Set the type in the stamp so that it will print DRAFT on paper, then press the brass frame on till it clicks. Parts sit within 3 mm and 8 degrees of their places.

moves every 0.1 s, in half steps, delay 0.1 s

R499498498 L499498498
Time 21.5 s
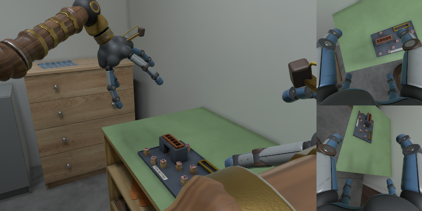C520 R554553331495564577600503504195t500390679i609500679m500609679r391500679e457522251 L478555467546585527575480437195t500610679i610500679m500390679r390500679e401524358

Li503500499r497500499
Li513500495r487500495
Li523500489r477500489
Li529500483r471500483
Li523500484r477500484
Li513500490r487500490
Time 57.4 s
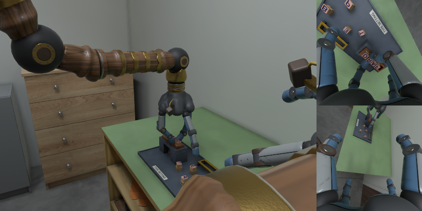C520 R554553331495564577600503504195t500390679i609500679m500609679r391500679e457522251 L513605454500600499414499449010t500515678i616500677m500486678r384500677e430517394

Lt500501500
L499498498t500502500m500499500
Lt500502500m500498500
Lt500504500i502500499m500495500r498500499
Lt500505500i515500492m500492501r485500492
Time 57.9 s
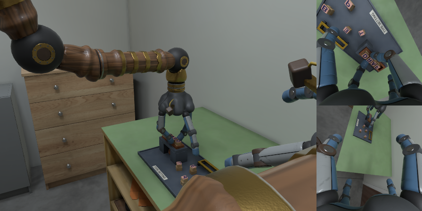C520 R554553331495564577600503504195t500390679i609500679m500609679r391500679e457522251 L513605454500600499414499449016t500519678i616500677m500484678r384500677e430517394

Li520500488m500492501r480500489
Li520500488r480500488
L497494497i516500489m500498501r485500489
L499480496i510500492r490500492
L500468490i506500495r493500494
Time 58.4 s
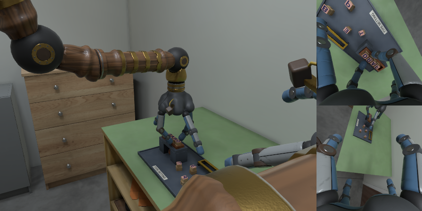C520 R554553331495564577600503504195t500390679i609500679m500609679r391500679e457522251 L513604453500600499414499449028t500523678i641500662m500475679r360500662e430517393

L502470467m500501500
L504482445500498500500i502500498
L506508428503496500500r499500499
L505530424503496500500
L503546441i504500496
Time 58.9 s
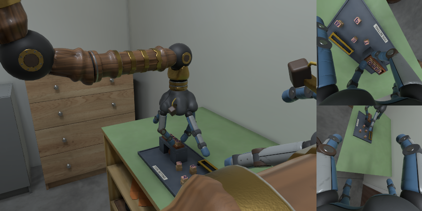C520 R554553331495564577600503504195t500390679i609500679m500609679r391500679e457522251 L515601441500600500415500447027t500523678i643500661m500476679r355500658e427519387

L502550465i505500496
L500540484
L499524496i503500497
hold
L497500500
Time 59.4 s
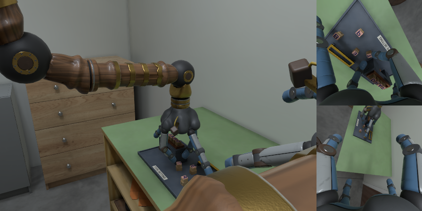C520 R555553331495564577600503504195t500390679i609500679m500609679r391500679e457522251 L515612434499600500416500446027t500523678i646500658m500476679r354500658e427520383

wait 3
L499498498
hold
hold
L499504498
L500510497500498500500
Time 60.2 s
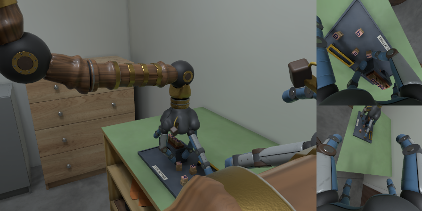C520 R554553331495564577600503504195t500390679i609500679m500609679r391500679e457522251 L515612434500600500416500446027t500523678i646500657m500476679r354500658e426520383

L500516497
L499520498
L497518500
L497512497t500498500m500503500
L497506497t500496501m500505500
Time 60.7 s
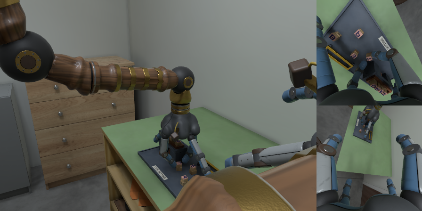C520 R554553331495564577600503504195t500390679i609500679m500609679r391500679e457522251 L515617434499600500416499446027t500523678i646500657m500476679r354500658e428519384

L499502498m500505500
Lt500495500m500506500
Lt500494500m500506500
Lt500494500m500506500
Lt500499499m500502499
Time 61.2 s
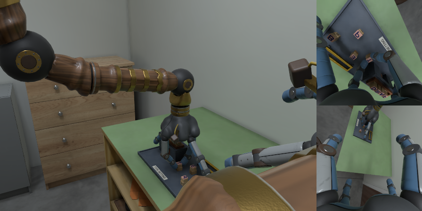C520 R554553331495564577600503504195t500390679i609500679m500609679r391500679e457522251 L515618434500600500416500446015t500517679i646500657m500483680r354500658e428519384

Lt500492495i497500503m500513492r503500503
Lt500485490i493500506m500523485r508500506
Lt500480487i493500506m500529480
Li492500506r508500506
L499494498i492500506m501528481r508500506
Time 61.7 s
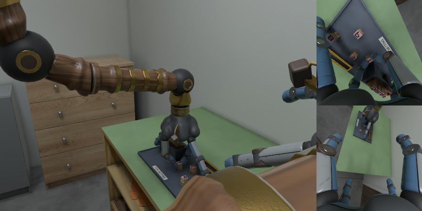C520 R554553331495564577600503504195t500390679i609500679m500609679r391500679e457522251 L515618434500600500416500446010t500515678i641500662m499485678r361500663e428519384

L499478498i492500506m502528481r508500505
L497460500i492500505r508500505
L497442503i492500505r508500505
L496430508i492500505r508500505
L490424532500502500500i492500505r509500505
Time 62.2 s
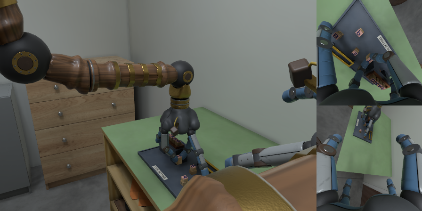C520 R554553331495564577600503504195t500390679i609500679m500609679r391500679e457522251 L515610435500600500416500446010t500515678i629500670m499485678r372500671e426520383

L483428558i492500504r508500504
L478440580498502501500i495500502r506500503
L475456590
L474478591498502501500i496500502m503528481r503500501
L474498586e513482554
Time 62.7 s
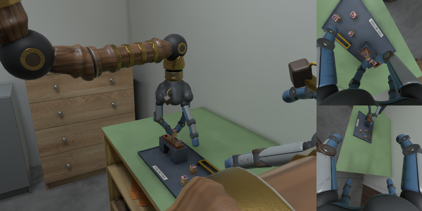C520 R554553331495564577600503504195t500390679i609500679m500609679r391500679e457522251 L511593452500600500415500447010t500515678i619500675m499485678r383500676e427519389

L481518565501502502500e508484545
L486532540
L493530516
L497522503
L499512496
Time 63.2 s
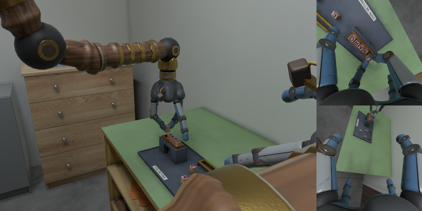C520 R554553331495564577600503504195t500390679i609500679m500609679r391500679e457522251 L506598467499600499414498449010t500515678i616500677m500485678r385500677e430515399

hold
hold
hold
hold
hold
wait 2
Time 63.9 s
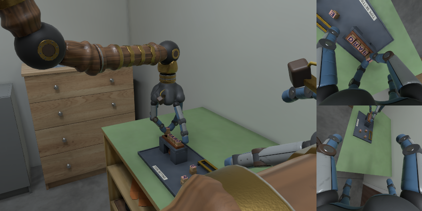C520 R554553331495564577600503504195t500390679i609500679m500609679r391500679e457522251 L506600467499600500414499449010t500515678i616500677m500485678r385500677e430515398

L500502497500496500500
L500506497
L500508497
L497506497
L497508497
L497508497
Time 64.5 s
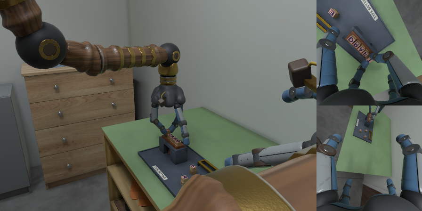C520 R554553331495564577600503504195t500390679i609500679m500609679r391500679e457522251 L507602467499600499415499447010t500515678i616500677m500485678r385500677e430515399

L499508498
L499506498
hold
hold
L497500497t499484491m502524485
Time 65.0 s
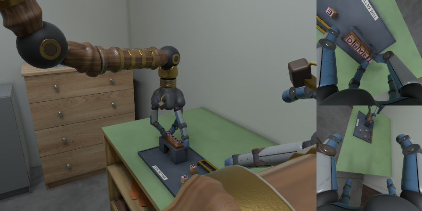C520 R554553331495564577600503504195t500390679i609500679m500609679r391500679e457522251 L507604467499600499415499447010t500515678i616500677m500486678r385500677e430515399

Lt500493496m501511494
Lt500501500m500499500
hold
Lt500501499m500498500
L499498498t500501499m500497500
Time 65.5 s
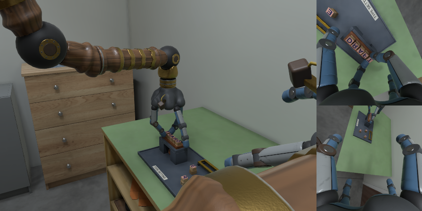C520 R554553331495564577600503504195t500390679i609500679m500609679r391500679e457522251 L507604467499600500415499447013t500517679i616500677m499485678r385500677e430515399

Lt500504499i502500499m500494500r498500499
Lt500506500i516500491m500491501r485500492
Li519500489m501491501r479500489
Lt500502501i519500488m501492502r483500490
L499494496t500503501i515500489m500496501r485500489
